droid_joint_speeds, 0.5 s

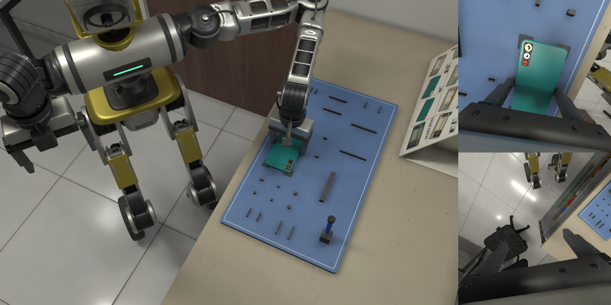R joints 155 36 -121 94 -40 101 -131, 359 -183 381, 0 0 -100, 0 100 0, 110. L joints 63 86 -75 126 -98 81 -11, 318 351 29, 0 0 -100, -77 -64 0, 84. Torso joints 343. Base. Camera 910 -45 1059, -52 19 -83, 40 92 -4

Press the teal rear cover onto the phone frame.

[0.00, 0.00, 0.00, 0.00, 0.00, 0.00, 0.00, 0.00, 0.02, 0.01, 0.03, 0.01, 0.04, 0.04, 0.00, 0.24, 0.000, 0.000, 0.000, 0.000]
